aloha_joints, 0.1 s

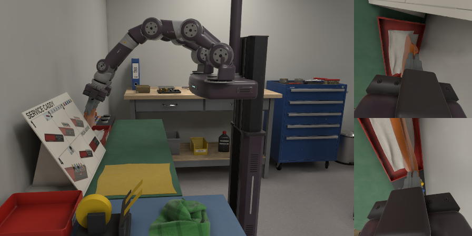R joints -8 53 16 68 -10 19 -73, 643 -122 157, 40 0 -92, 92 -1 40, 3. L joints -14 51 24 59 -13 23 113, 645 66 161, 41 -1 -91, 91 -3 41, 4. Torso joints 846. Base. Camera 389 1393 431, -12 -97 -22, -99 12 1
[-0.240, 0.892, 0.411, 1.027, -0.221, 0.408, 1.969, 0.04, -0.138, 0.921, 0.286, 1.195, -0.182, 0.335, -1.266, 0.03, 0.846, 0.000, 0.000, 0.000]

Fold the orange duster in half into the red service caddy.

[-0.235, 0.970, 0.383, 0.936, -0.263, 0.387, 1.998, 0.05, -0.135, 0.993, 0.263, 1.102, -0.237, 0.320, -1.213, 0.00, 0.846, 0.000, 0.000, 0.000]
